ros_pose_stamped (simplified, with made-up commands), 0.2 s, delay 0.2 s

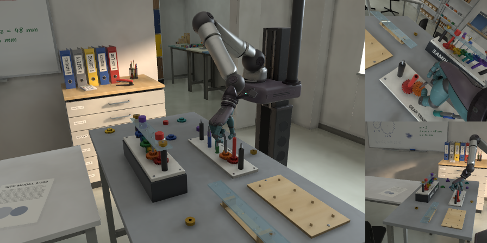R 455 357 84, -5 18 -98, 96 28 0, 20, tips 17 23 106, 17 71 107, 7 44 74, -10 40 66, -21 39 59. Base. Camera 1013 1205 532, -39 -86 -34, -91 42 -4
pose: {position: {x: 0.4548, y: 0.3574, z: 0.0838}, orientation: {x: -0.597, y: -0.797, z: -0.058, w: 0.076}}
gripper: {position: 0.0196}
thumb: {thumb_x: 0.0166, thumb_y: 0.0229, thumb_z: 0.1061}
index: {index_x: 0.0167, index_y: 0.0713, index_z: 0.1073}
middle: {middle_x: 0.0065, middle_y: 0.0436, middle_z: 0.0743}
ring: {ring_x: -0.0097, ring_y: 0.0401, ring_z: 0.0659}
little: {little_x: -0.0211, little_y: 0.0393, little_z: 0.0594}
base: {forward: 0.0000, left: 0.0000, turn_left: 0.000}

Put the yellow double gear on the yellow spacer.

pose: {position: {x: 0.4883, y: 0.3012, z: 0.1213}, orientation: {x: -0.636, y: -0.766, z: -0.060, w: 0.070}}
gripper: {position: 0.0197}
thumb: {thumb_x: 0.0166, thumb_y: 0.0227, thumb_z: 0.1062}
index: {index_x: 0.0163, index_y: 0.0716, index_z: 0.1071}
middle: {middle_x: 0.0061, middle_y: 0.0435, middle_z: 0.0737}
ring: {ring_x: -0.0098, ring_y: 0.0405, ring_z: 0.0656}
little: {little_x: -0.0216, little_y: 0.0393, little_z: 0.0595}
